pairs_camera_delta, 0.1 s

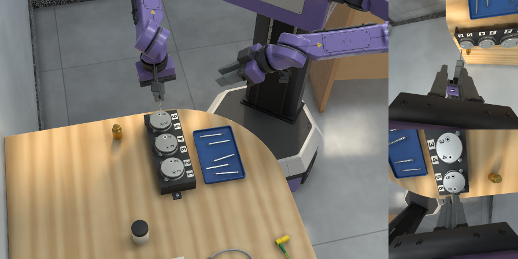R -97 -93 1542, 3 60 80, -96 23 -14, 4. L 76 -139 1483, -76 24 61, -22 78 -59, 25. Camera 1323, 2 -60 -80

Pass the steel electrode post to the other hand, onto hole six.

R: position x=-1 y=+2 z=+2 rotation rx=+0.0 ry=-2.5 rz=+0.3 grip=-4 | L: position x=+0 y=+0 z=+0
